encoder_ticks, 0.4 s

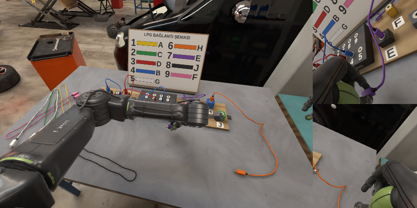R joints 104 80 -93 106 79 -64 42, 493 -392 1038, 4 17 -98, 99 -17 1, 11, tips 15 29 125, 15 65 125, 6 44 74, -10 40 66, -22 39 59. L joints 73 10 -88 96 38 -111 96, 471 25 876, -7 22 -97, -94 -35 -1, 1, tips 13 -36 124, 17 -58 126, 6 -45 62, -10 -43 55, -22 -41 51. Torso joints 406. Base. Head 12 45. Camera 102 14 1377, 69 15 -71, 21 -98 0
3228,2963,987,3258,2948,1322,2525,11,15,29,125,15,65,125,6,44,74,-10,40,66,-22,39,59,2875,2157,1045,3143,2483,784,3135,1,13,-36,124,17,-58,126,6,-45,62,-10,-43,55,-22,-41,51,406,0,0,2048,2186,2563

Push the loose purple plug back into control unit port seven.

3228,2964,987,3258,2948,1322,2525,11,15,28,125,15,65,125,6,44,74,-10,41,66,-21,39,60,2892,2153,962,3133,2530,814,3241,0,16,-50,119,18,-42,120,6,-45,62,-10,-44,55,-22,-42,51,406,0,0,2048,2185,2563
